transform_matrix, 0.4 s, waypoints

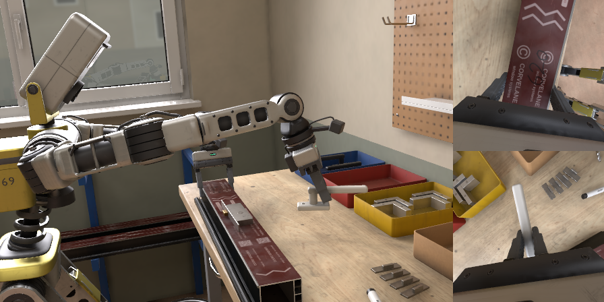R 636 -428 132, 34 -14 -93, -39 -92 0, 18. L 478 -49 44, -1 -33 -94, -100 4 0, 78. Camera 216 -1276 476, 23 94 -24, 96 -25 -7
right matrix: 0.853 -0.394 0.342 0.636 -0.367 -0.919 -0.144 -0.428 0.371 -0.002 -0.928 0.132; gripper: 0.018
left matrix: -0.034 -0.999 -0.012 0.478 -0.942 0.036 -0.334 -0.049 0.334 -0.001 -0.942 0.044; gripper: 0.078

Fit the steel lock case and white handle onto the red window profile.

right matrix: 0.604 -0.759 0.244 0.577 -0.706 -0.651 -0.278 -0.385 0.370 -0.004 -0.929 0.149; gripper: 0.000
left matrix: -0.035 -0.999 -0.016 0.478 -0.942 0.038 -0.333 -0.050 0.334 0.003 -0.943 0.045; gripper: 0.068
